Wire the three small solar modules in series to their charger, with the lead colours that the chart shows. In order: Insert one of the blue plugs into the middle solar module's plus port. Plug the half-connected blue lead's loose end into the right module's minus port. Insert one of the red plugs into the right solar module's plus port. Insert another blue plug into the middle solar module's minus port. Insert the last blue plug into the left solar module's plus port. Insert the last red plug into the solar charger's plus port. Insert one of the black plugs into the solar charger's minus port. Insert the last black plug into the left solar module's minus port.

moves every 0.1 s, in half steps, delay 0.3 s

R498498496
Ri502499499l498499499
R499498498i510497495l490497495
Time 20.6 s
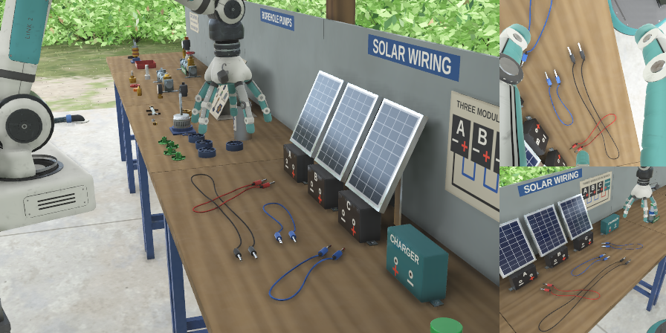C518 R488589613500600500447500585158t500410647i585472647m553573647r447573647l415472647e404487571

Ri519494489l481494489
Ri518494489l482494489
Ri516495489l484495489
Ri512496490l488496490
hold
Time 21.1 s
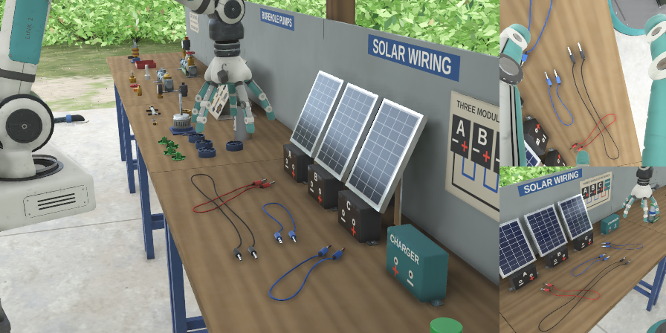C518 R488589614500600500447500585158t500410647i597468641m553573647r447573647l403468641e404487571

Ri505499496l495499496
Ri502500499l498500499
Ri501500500l499500500 B502502500
B509509500
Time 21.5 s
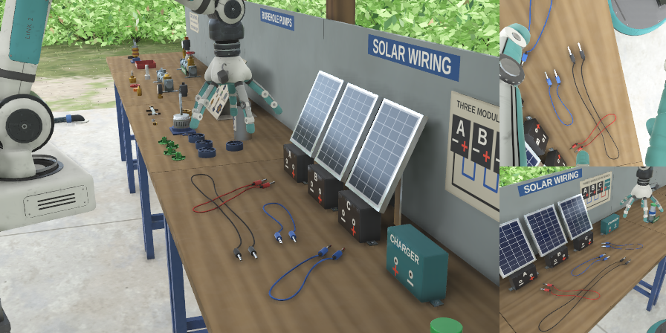C518 R488589614500600500447500585158t500410647i610464631m553573647r447573647l390464631e404487571

B518517500
B527526500
B535533500
B541539500
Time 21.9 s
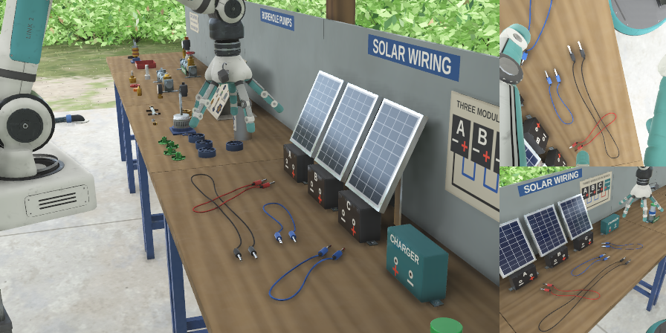C518 R488589615500600500447500585158t500410647i613464629m553573647r447573647l387464629e404487573

B544542500
B546545500
B547545500
B546544500
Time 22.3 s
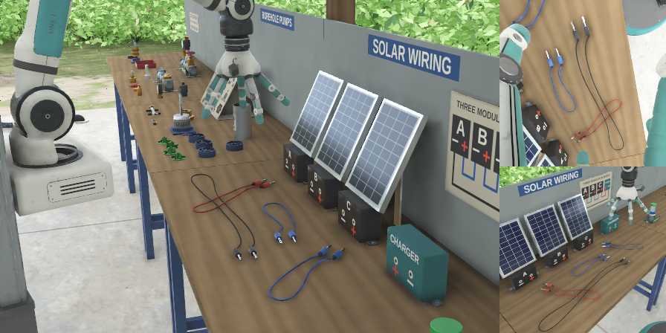C518 R494589637500600500447500585158t500410647i613464629m553573647r447573647l387464629e409487591

B543541500
B538536500
B531530500
B523522500
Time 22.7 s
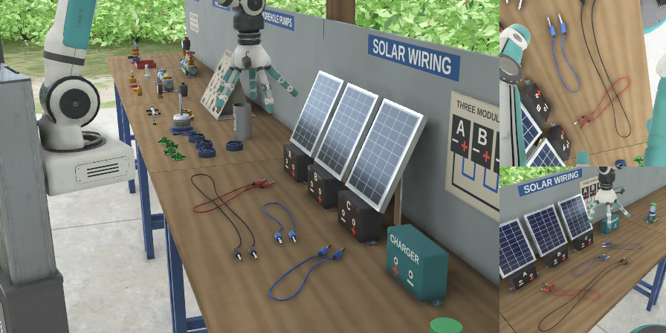C518 R501589664500600500447500585158t500410647i613464629m553573647r447573647l387464629e416487618

B515514500
hold
hold
hold
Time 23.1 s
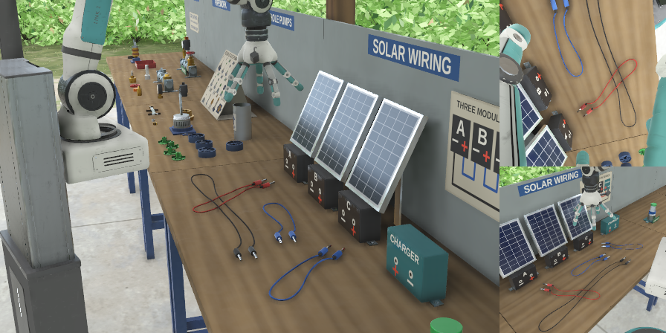C518 R505589680500600500447500585158t500410647i613464629m553573647r447573647l387464629e420487636

hold
hold
hold
hold
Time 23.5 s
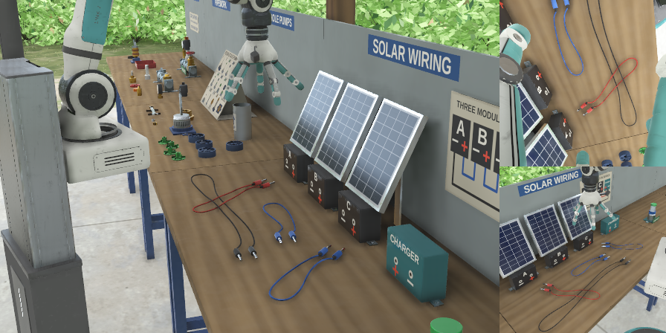C518 R505589680500600500447500585158t500410647i613464629m553573647r447573647l387464629e421487638

hold
hold
R499502494500508500500t500504500m498497500r502497500
R500506488500520500500t500507500m496494500r504494500
R501510481500536500500t500510500m494492500r506492500
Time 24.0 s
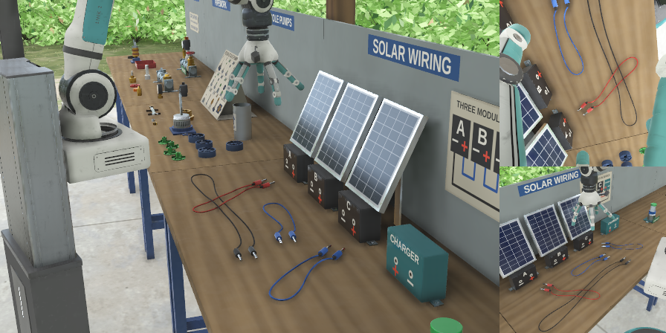C518 R505589681500600500447500585158t500410647i613464629m553573647r447573647l387464629e421487639

R502514474500548500500t500510500m494492500r506492500
R501518472499558498500t500509500m494492500r506492500
R502520470497564499500t500507500m494491500r506491500
R502520471497566499500t500505500m494491500r506491500
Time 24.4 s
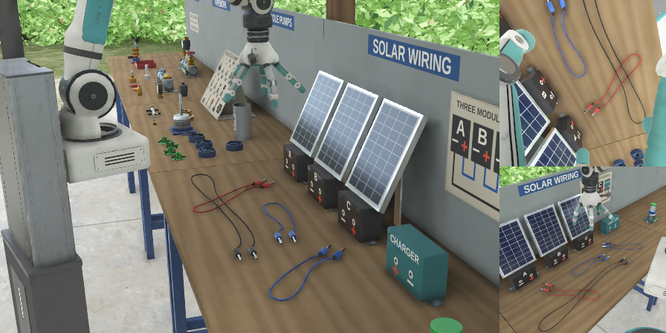C518 R505590679500600500460500592150t500417647i613464629m549567647r451567647l387464629e422487638

R501522472500566500500t500505500m494491500r506491500
R502522474500566500500t500506500m493491500r507491500
R503520476498566501500t500507500m493491500r507491500
R503520476498566501500t500508500m493491500r507491500
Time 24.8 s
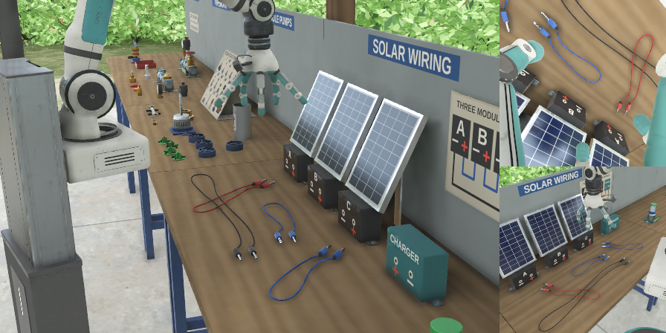C518 R506595674500600498504502600126t500427647i613464629m542557647r458557647l387464629e422487638

R504522477498566501500t500508500m493491500r507491500
R505522479500566500500t500508500m493491500r507491500
R506520481500566500500t500508500m493490500r507490500
R506520481498566501500t500508500m493490500r507490500
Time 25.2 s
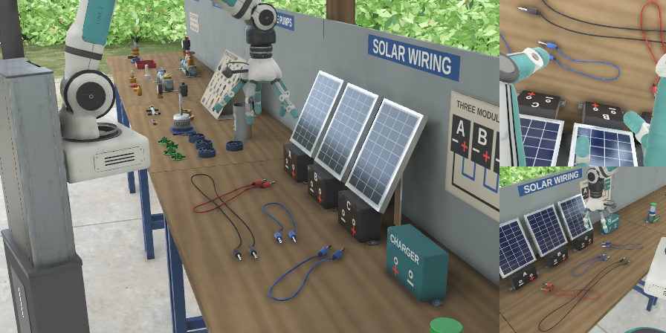C518 R507599670499600498546502589107t500434647i613464629m535548647r465548647l387464629e425487638

R508520482498566501500t500509500m493490500r507490500
R509520484500566500500t500510500m493490500r507490500
R509522484500566500500t500511500m496495500r504495500
R511522483500566500500t500512499m497496499r503496499
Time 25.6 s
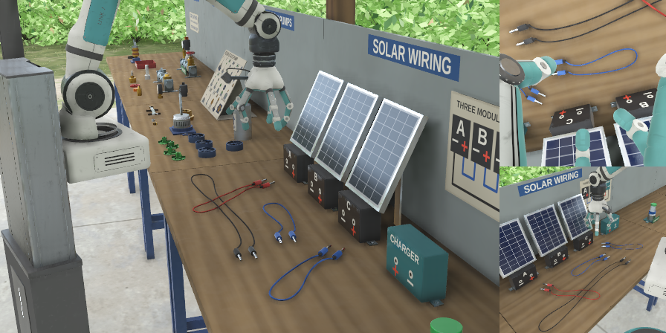C518 R508604666497600499582503557083t500443647i613464629m527537647r473537647l387464629e428488638

R514520483500566500500t500512499
R516520484501566502500t500506499
R516520484501566502500t500502499i499500501m497496499r503496499l501500501
R515522482500566500500t500500501i500499500m500499500r500499500l500499500
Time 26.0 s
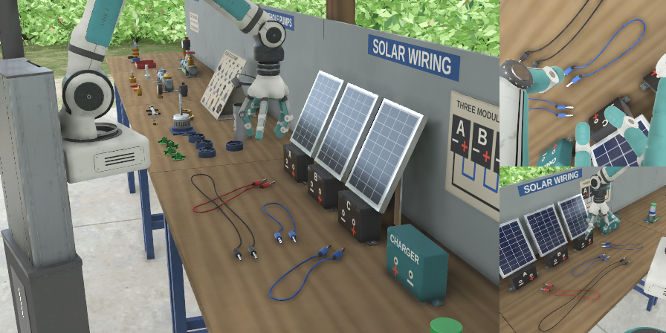C518 R510609662496600500599504511059t500455647i613464629m520528647r480528647l387464629e432490638

R517520481500566500500t500503500
R520520482501566502500t500503501i500500499l500500499
R522520481501566502500t500501500m500500501r500500501
R522522479500566500500t500503499i500501500m498497499r502497499l500501500
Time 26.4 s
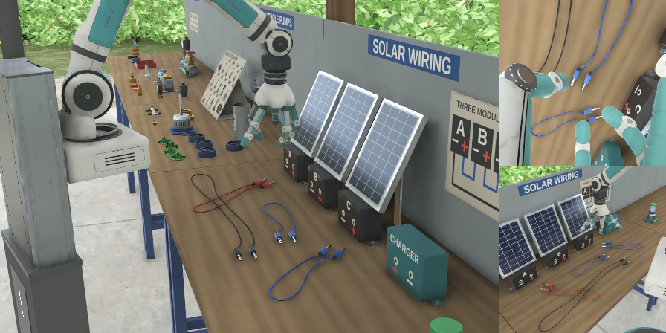C518 R514614659495600502590505457049t500463646i612464630m518525646r482525646l388464630e437492638

R522520479502564499500t500501500i502499498m500501500r500501500l498499498
R521518480502560499500t500502500i502499498m500501500r500501500l498499498
R517516481500554500500
R513512486500540500500i504499496l496499496
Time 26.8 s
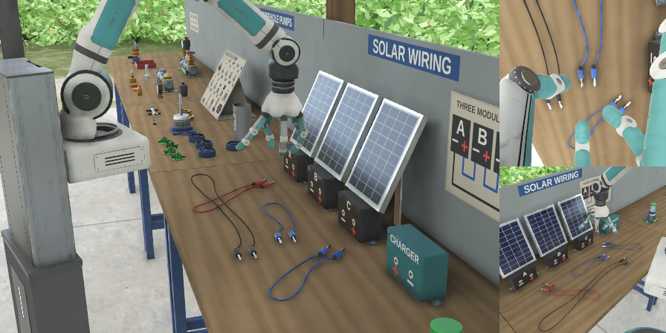C518 R519619655496600505559506420048t500466646i609465633m519525647r481525647l391465633e442494637

R508508489500526500500
R503502494i504499496l496499496
R501500497499504498500i503499498l497499498
hold
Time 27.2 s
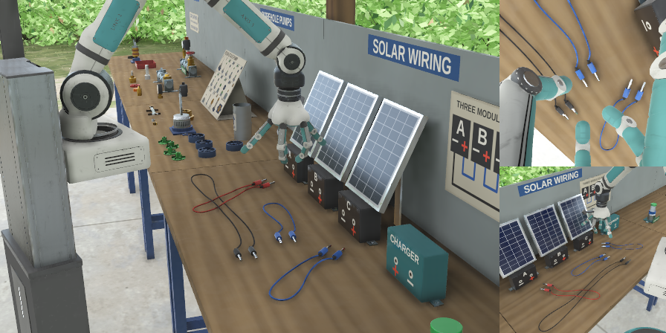C518 R523623652498600506524507403047t500468646i609464633m518526646r481526646l391464633e446496636

Ri503499497l497499497
hold
R497498499
R497496499
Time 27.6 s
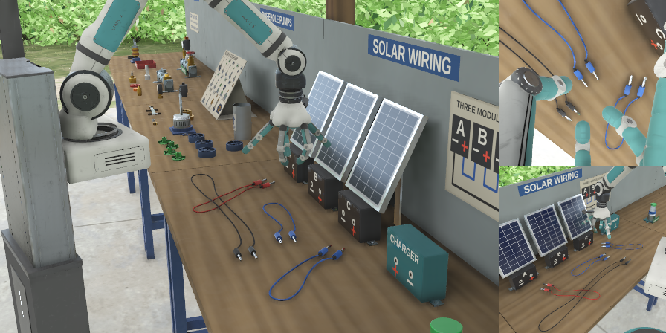C518 R524623651499600506518506402047t500468646i611464631m518526646r481526646l389464631e447496636

R496496497
R496496497
hold
hold
hold
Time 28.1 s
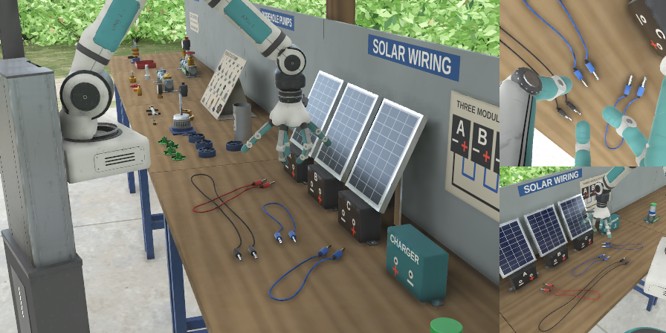C518 R524623651499600506518506402047t500468646i613463629m518526646r481526646l387463629e446496636

R497502499
R497512499e502514499
R499526498e500530500
R499540498e502542499
R499550498e504546500
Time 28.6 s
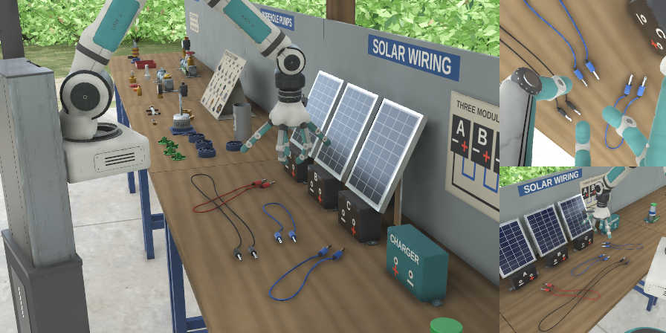C518 R524623651499600506518506402047t500468646i613463629m518526646r481526646l387463629e446496636

R497552499e507546501
R497542499e502542499
R497540499e502542499
R499540498e502542499
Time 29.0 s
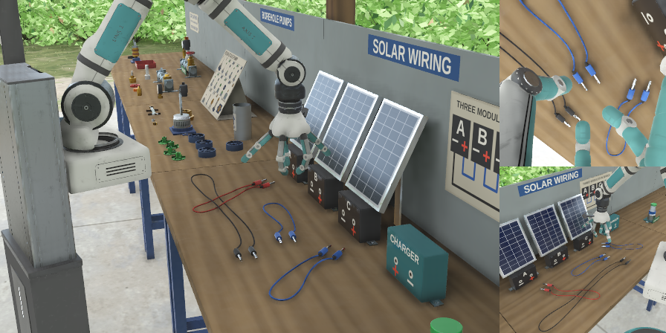C518 R524632651499600506518506402047t500468646i613463629m518526646r481526646l387463629e447504636

R499540498e502542499
R499536498e499540498
R497536499e499540498
R497538499e500540500
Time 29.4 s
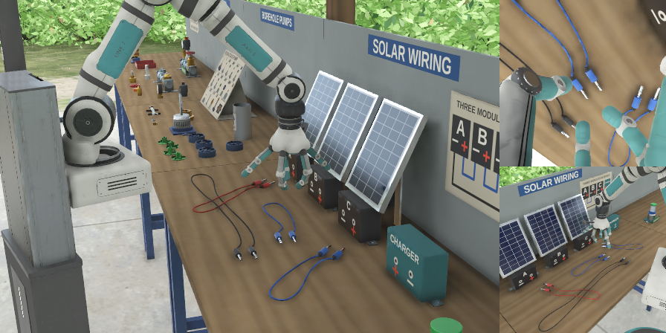C518 R524641651499600506518506402047t500468646i613463629m518526646r481526646l387463629e447513636

R497538499e500540500
R499532498e497540499
R499522498e492534498
hold
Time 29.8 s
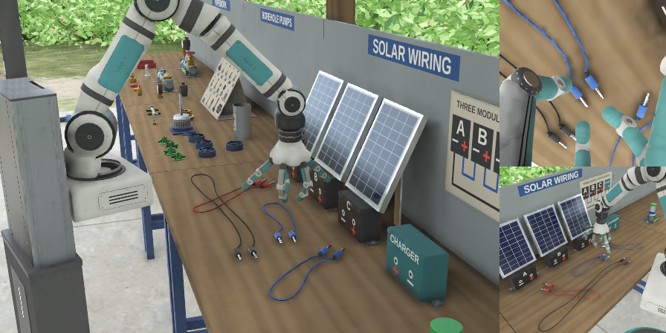C518 R524649651499600506518506402047t500468646i613463629m518526646r481526646l387463629e447522636

hold
hold
hold
hold
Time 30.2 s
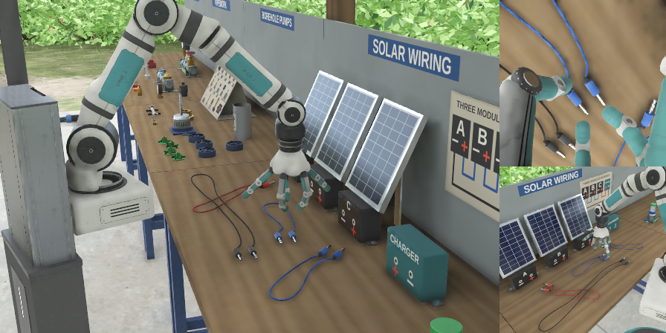C518 R524655651499600506518506402047t500468646i613463629m518526646r481526646l387463629e446528636

R498508501
R499522503502502499500
R498538505
R498550508501502502500
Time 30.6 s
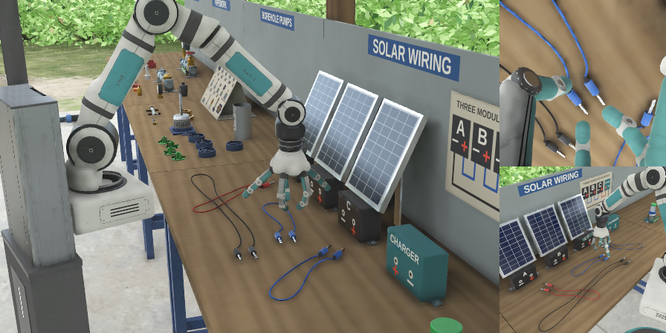C518 R524655651499600506518506402047t500468646i613463629m518526646r481526646l387463629e446528636

R498556508500504500500
R498556505502504499500
R497544504
R498528501
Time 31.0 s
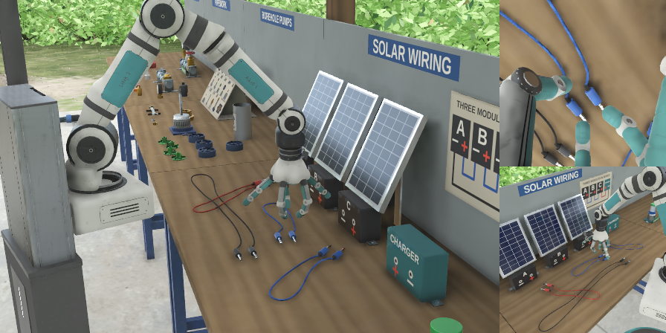C518 R524662652498600507517507402047t500468646i613463629m518526646r481526646l387463629e450531637

R499512498
hold
hold
hold
